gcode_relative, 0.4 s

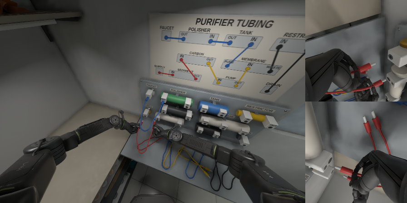R 539 0 121, 61 77 20, 0 26 -97, 0, tips 15 30 91, 16 44 92, 6 38 53, -9 36 47, -18 35 42. L 539 81 117, 14 -98 -11, -4 -12 99, 0, tips 15 -32 90, 16 -46 92, 6 -38 53, -8 -36 47, -18 -35 43. Base. Head 0 44. Camera 137 0 745, 72 0 -69, 0 -100 0

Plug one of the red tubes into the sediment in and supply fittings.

T1 G91 G1 X3.2 Y-5.6 Z-0.2 A0.2 B1.5 C-3.0 S0.0
T2 G91 G1 X-0.3 Y0.3 Z0.2 A0.0 B0.0 C0.0 S0.2
